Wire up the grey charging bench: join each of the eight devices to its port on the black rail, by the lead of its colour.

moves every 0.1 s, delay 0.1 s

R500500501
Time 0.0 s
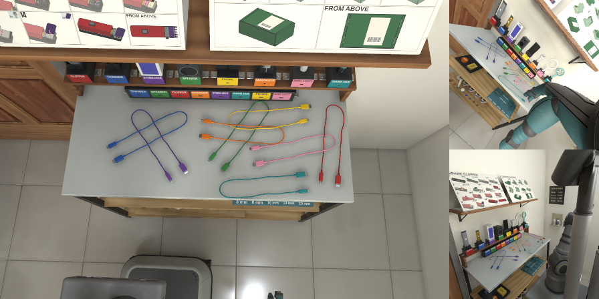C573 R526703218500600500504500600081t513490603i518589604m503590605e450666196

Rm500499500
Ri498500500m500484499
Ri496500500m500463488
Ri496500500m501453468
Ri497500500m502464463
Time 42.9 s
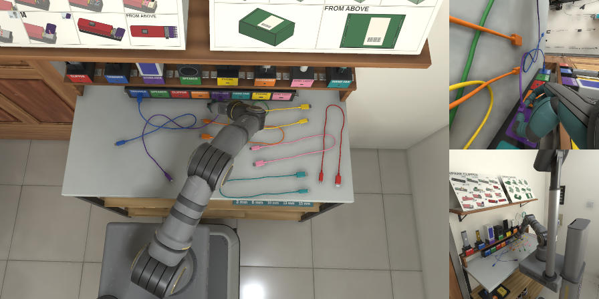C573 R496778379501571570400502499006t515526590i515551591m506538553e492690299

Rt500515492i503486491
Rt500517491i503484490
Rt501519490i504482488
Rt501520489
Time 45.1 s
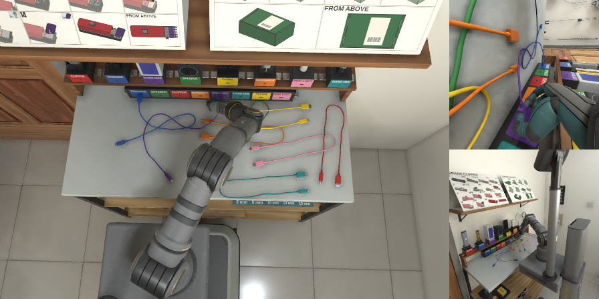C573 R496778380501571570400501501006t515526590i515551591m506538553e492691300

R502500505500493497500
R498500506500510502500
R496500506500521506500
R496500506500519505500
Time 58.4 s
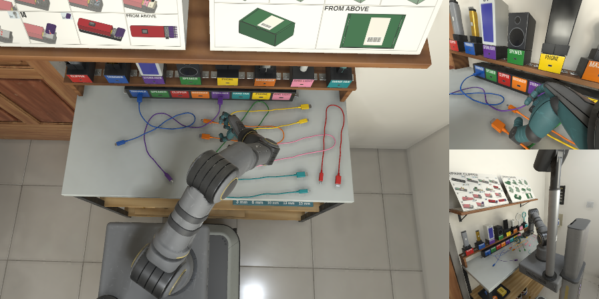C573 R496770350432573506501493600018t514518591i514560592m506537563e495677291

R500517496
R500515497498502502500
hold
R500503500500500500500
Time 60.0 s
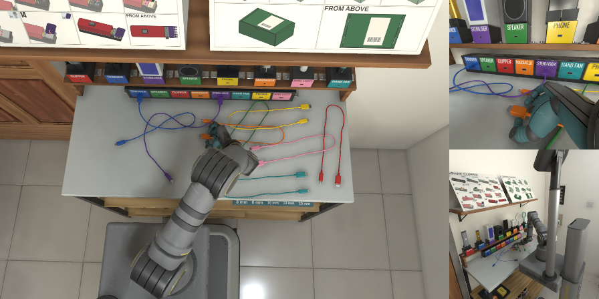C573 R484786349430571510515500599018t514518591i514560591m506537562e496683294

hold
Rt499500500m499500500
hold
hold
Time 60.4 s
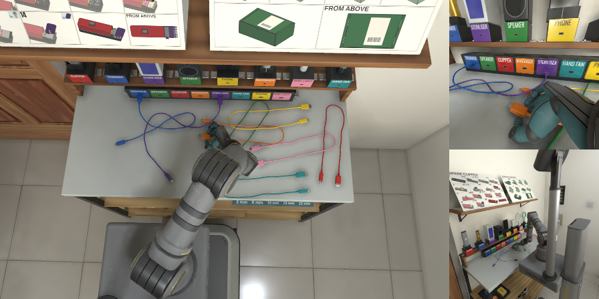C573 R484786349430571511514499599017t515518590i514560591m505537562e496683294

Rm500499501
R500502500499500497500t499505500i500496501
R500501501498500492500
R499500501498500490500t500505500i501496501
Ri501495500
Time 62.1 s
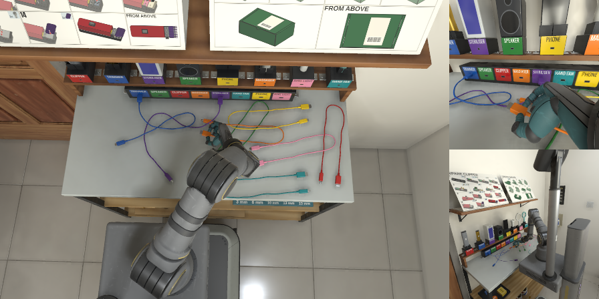C573 R488773347427565521527499596006t515525590i515551592m505537557e495672286

R536468490508524515500t501513494i503487492m500500498
R537468495508524515500t501515492i501485490m500500498
R535466500509523514500t502514493i500486491m500500498
R532464504510523514500t502510495i502490494m500500498
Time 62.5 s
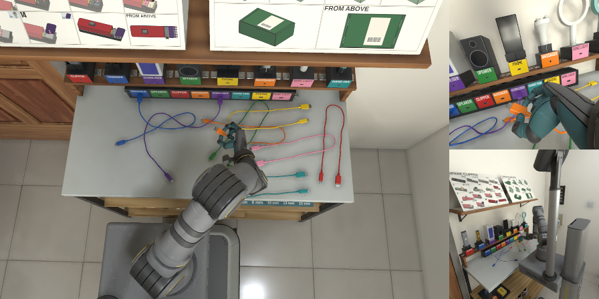C573 R501759345428547550556498583006t515525590i516550592m505537555e498668279

R528463507511523513500t501507496i501492495m500501498
R524462508512523513500
R520462509514523512500
R514462510515523512500
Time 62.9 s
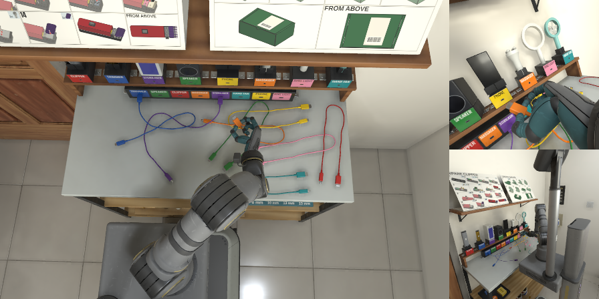C573 R512744349440526576578500562006t515525590i516551592m505538553e497663274

R509462510515522511500t501508496i501491494
R503462509516522511500i501491495
R498461509517522509500t501507497
R494461509518522508500i501492496
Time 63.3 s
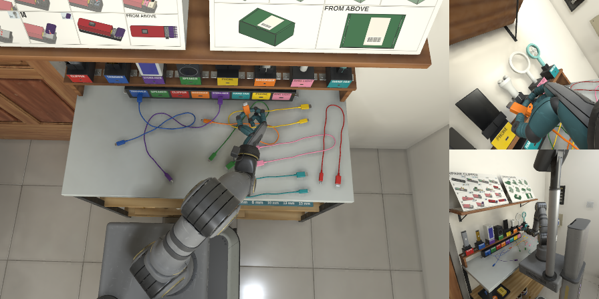C573 R516729353463501593593502537006t515525590i516551591m505538553e492659272

R491460508519521507500t500509495i501490494
R489459506520521506500t501512494i502488493
R487458504521521504500t501514493i503486491
R487457501521521502500t501516492i503485490
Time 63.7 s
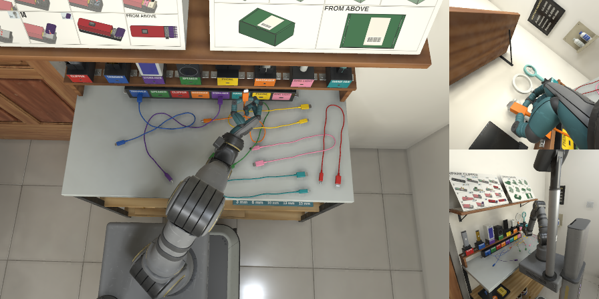C573 R513712355490475596599505511006t516525590i516551591m505538553e485656273

R488455497521520501500t502518490i503483488
R491453493522520499500i503482488
R493451487522520497500t502520489i503480487
R495448481522519495500i504480487
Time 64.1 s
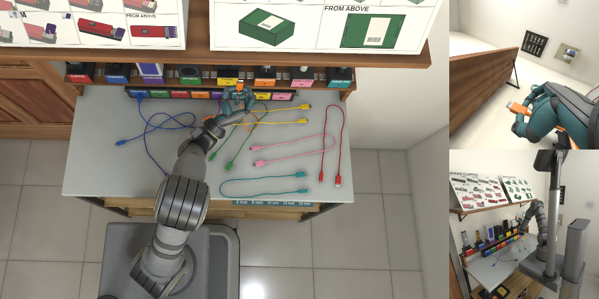C573 R509694353515450585599506486006t516525590i515550591m505538553e480655274

R496444474521518493500
R498440469521518490500
R499439467518516490500t502521487
R500439468515513490500
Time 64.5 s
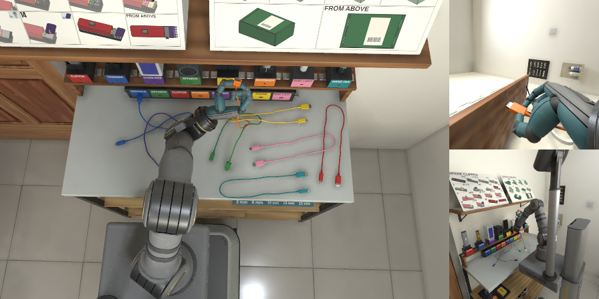C573 R508672342527427563593503464006t516525591i515550592m505538553e475651269

R500442473510509493500
R501448481505505496500
R501455489
R502461493
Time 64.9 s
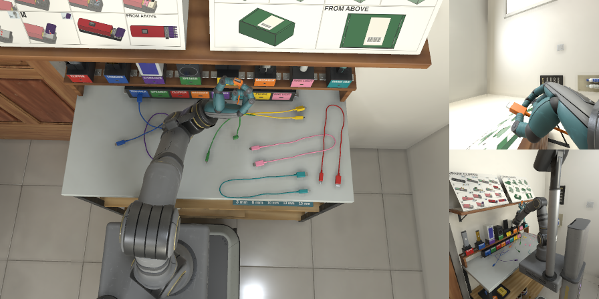C573 R508650332527418551589500454006t516525591i515550592m505538553e467646257

R502463496
R502462497
R502458498
R502455499
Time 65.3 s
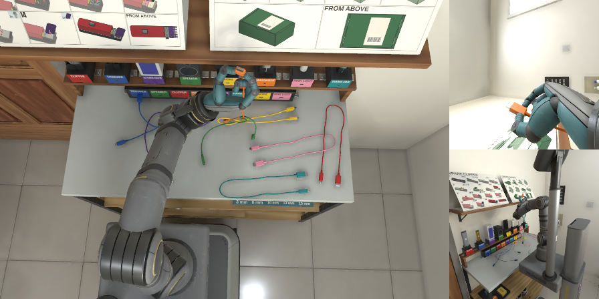C573 R509636331527418551589500454006t516525591i515550592m505538553e462645249

R502452499
R502452499
R502456499
R502463499
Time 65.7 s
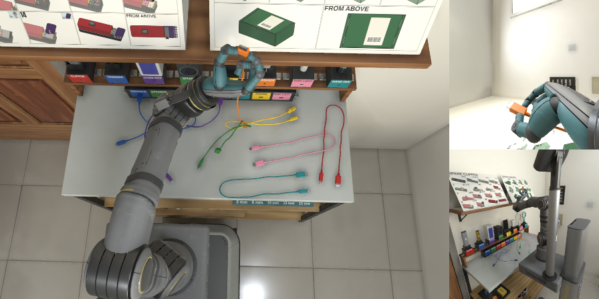C573 R509618330527418551589500454006t516525591i515550592m505538553e459645245

R502475500
R501487500
hold
hold
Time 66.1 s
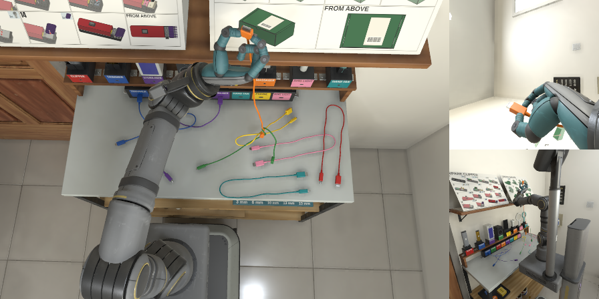C573 R510609330527418551589500455006t516525591i515550592m505538553e458645244

hold
hold
hold
R501501502
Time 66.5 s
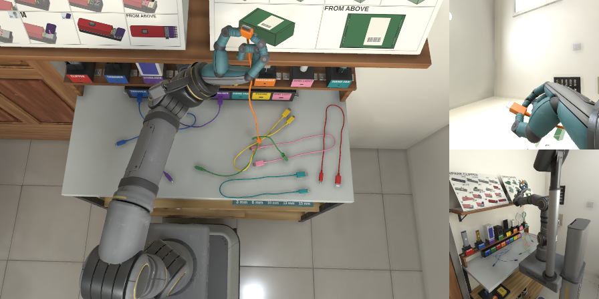C573 R510609330526418551589500455006t516525591i515550592m505538553e458645244

R502501502
hold
hold
hold
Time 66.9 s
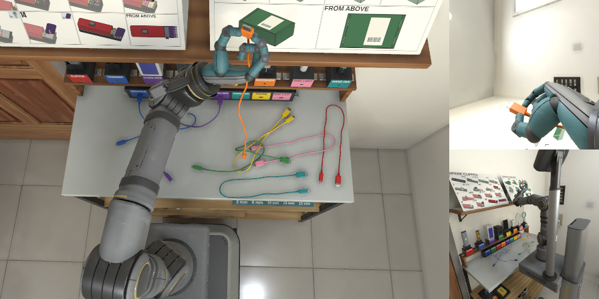C573 R510609330526418551589500455006t516525591i515550592m505538553e458645244

hold
hold
hold
hold
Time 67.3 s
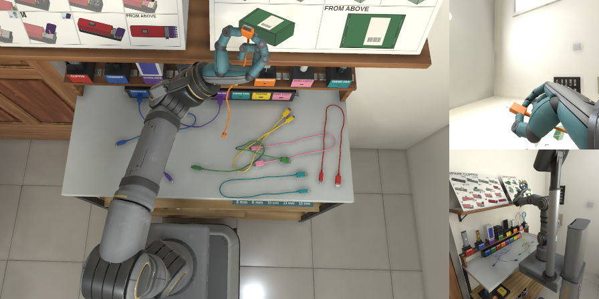C573 R510609330526418551589500455006t516525591i515550592m505538553e458645244

hold
hold
hold
hold
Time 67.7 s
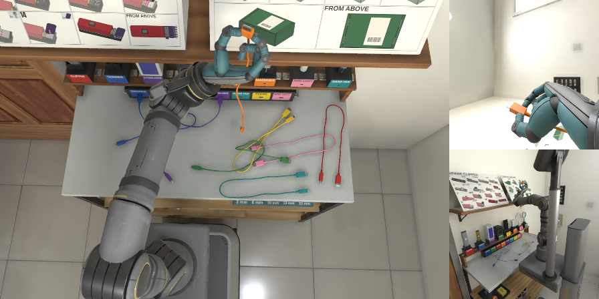C573 R510609330526418551589500455006t516525591i515550592m505538553e458645244

hold
hold
hold
hold
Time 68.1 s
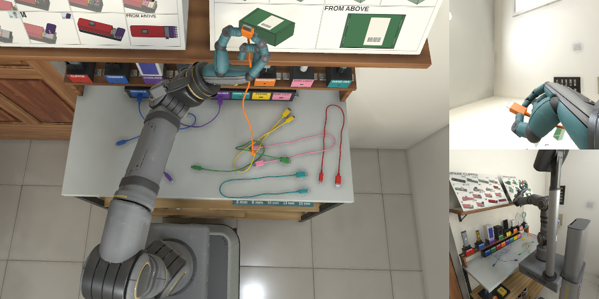C573 R510609330526418551589500455006t516525591i515550592m505538553e458645244

hold
hold
hold
hold
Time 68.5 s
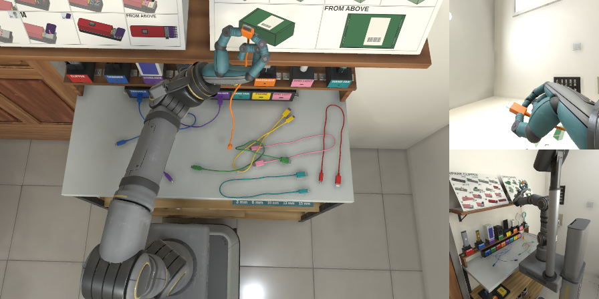C573 R510609330526418551589500455006t516525591i515550592m505538553e458645244

hold
hold
hold
hold
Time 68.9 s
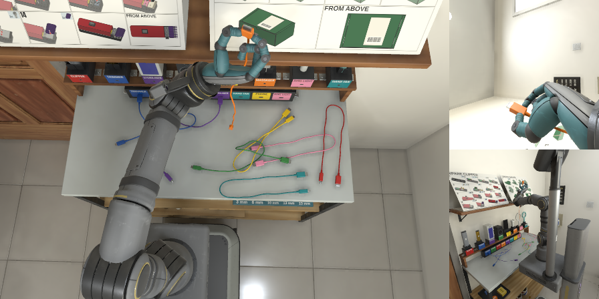C573 R510609330526418551589500455006t516525591i515550592m505538553e458645244

hold
hold
hold
hold
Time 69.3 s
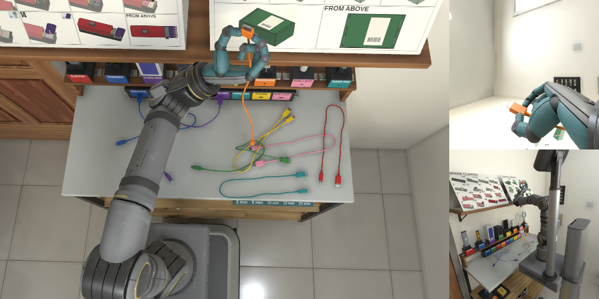C573 R510609330526418551589500455006t516525591i515550592m505538553e458645244

hold
hold
hold
hold
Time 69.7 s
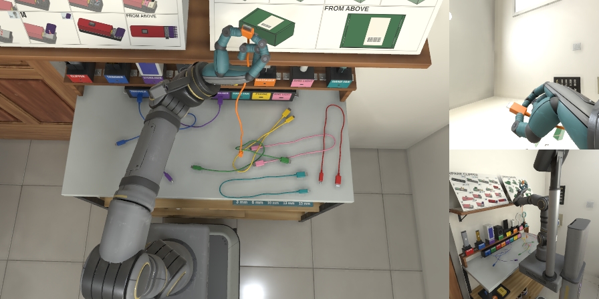C573 R510609330526418551589500455006t516525591i515550592m505538553e458645244

hold
hold
hold
hold
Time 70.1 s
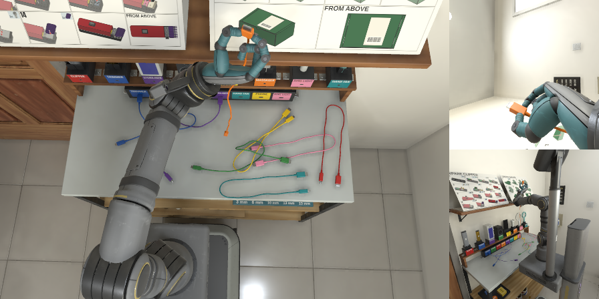C573 R510609330526418551589500455006t516525591i515550592m505538553e458645244

hold
hold
hold
hold
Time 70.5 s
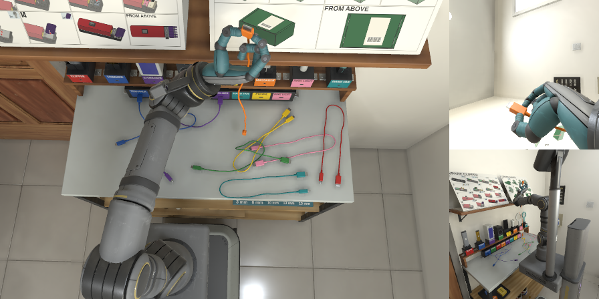C573 R510609330526418551589500455006t516525591i515550592m505538553e458645244

hold
hold
hold
hold
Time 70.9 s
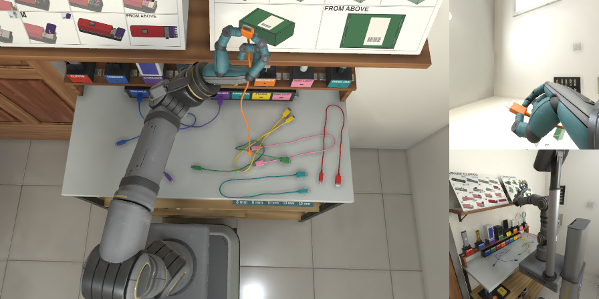C573 R510609330526418551589500455006t516525591i515550592m505538553e458645244

hold
hold
hold
Rt501521487i505480485
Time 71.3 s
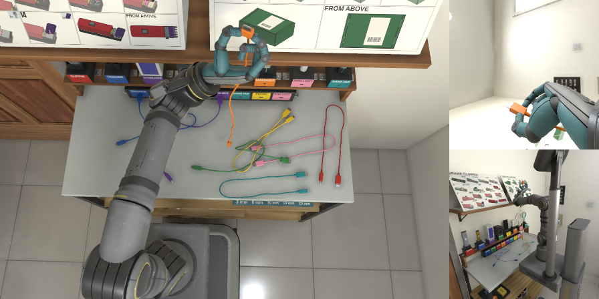C573 R510609330526418551589500455006t516525591i515550592m505538553e458645244

hold
hold
hold
hold
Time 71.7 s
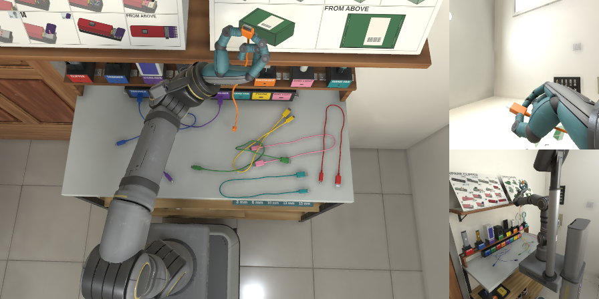C573 R510609330526418551589500455006t515525591i515550592m505538553e458645244

hold
hold
hold
hold
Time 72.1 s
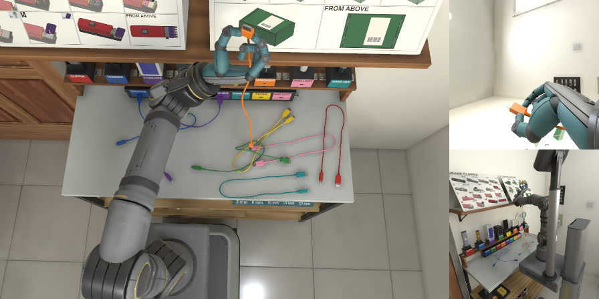C573 R510609330526418551589500455006t515525591i515550592m505538553e458645244

hold
hold
hold
hold
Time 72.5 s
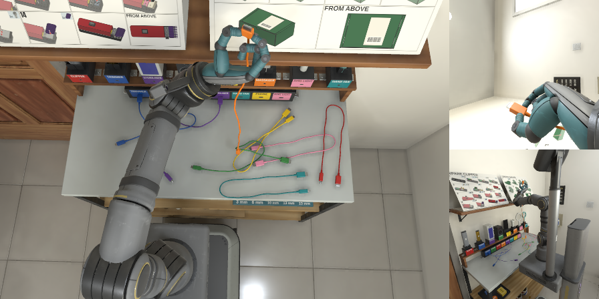C573 R510609330526418551589500455006t515525591i515550592m505538553e458645244

hold
hold
hold
hold
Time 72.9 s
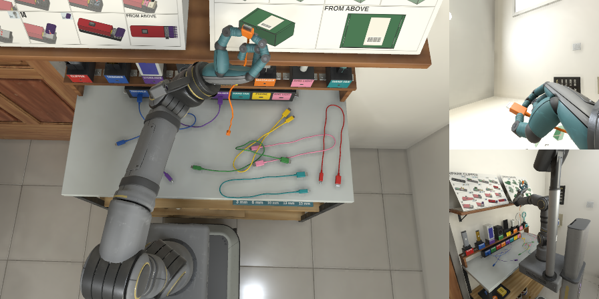C573 R510609330526418551589500455006t515525591i515550592m505538553e458645244

hold
hold
hold
hold
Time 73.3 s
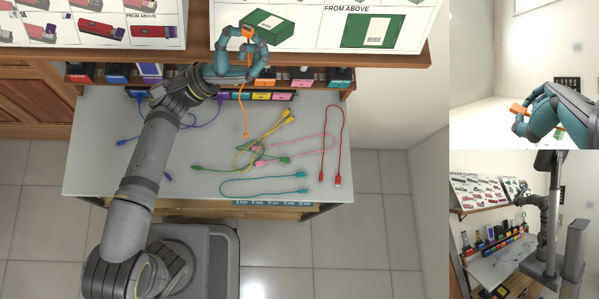C573 R510609330526418551589500455006t515525591i515550592m505538553e458645244

hold
hold
hold
hold
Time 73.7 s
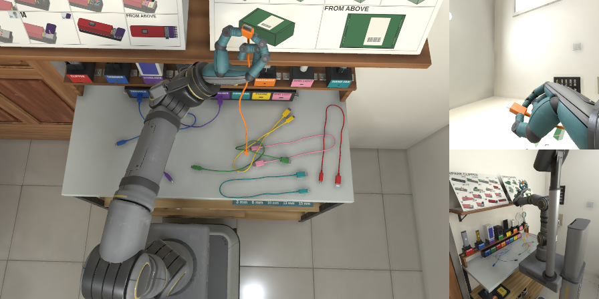C573 R510609330526418551589500455006t515525591i515550592m505538553e458645244

hold
hold
hold
hold
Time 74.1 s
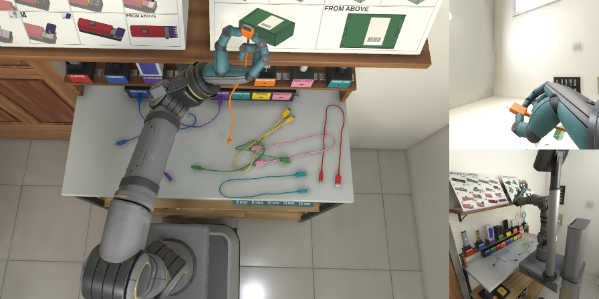C573 R510609330526418551589500455006t515525591i515550592m505538553e458645244

hold
hold
hold
hold
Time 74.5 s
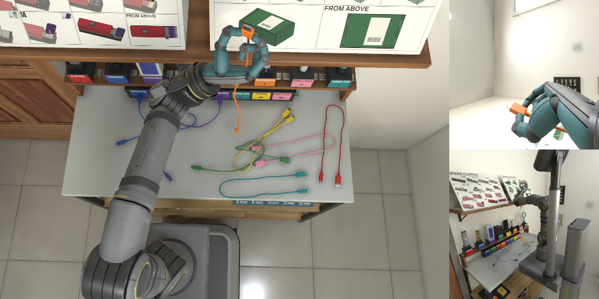C573 R510609330526418551589500455006t515525591i515550592m505538553e458645244

hold
hold
hold
hold
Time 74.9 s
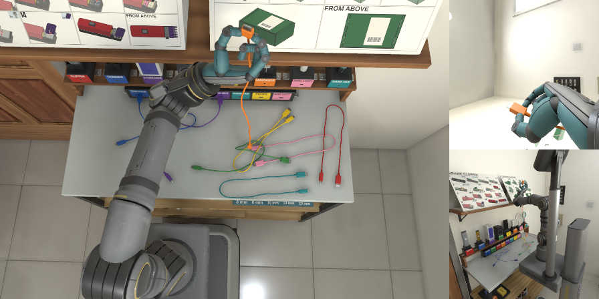C573 R510609330526418551589500455006t515525591i515550592m505538553e458645244

hold
hold
hold
hold
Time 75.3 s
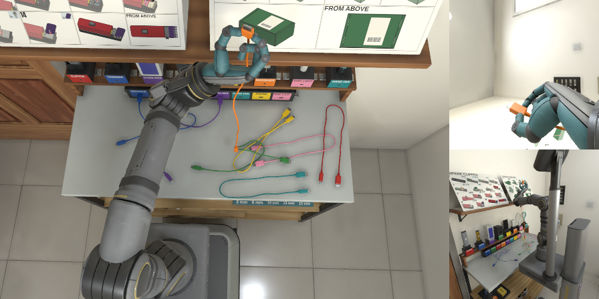C573 R510609330526418551589500455006t515525591i515550592m505538553e458645244

hold
hold
hold
hold
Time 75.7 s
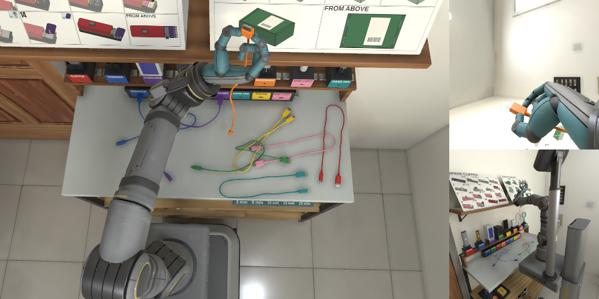C573 R510609330526418551589500455006t515525591i515550592m505538553e458645244

hold
hold
hold
hold
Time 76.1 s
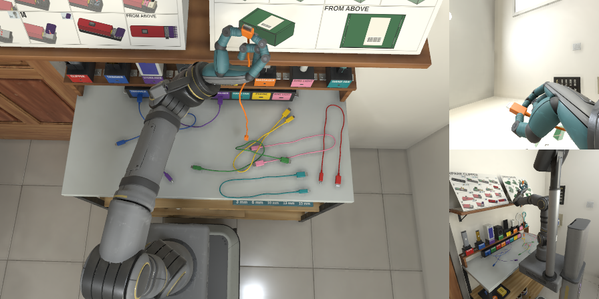C573 R510609330526418551589500455006t515525591i515550592m505538553e458645244

hold
hold
hold
Rt500521488i505480485
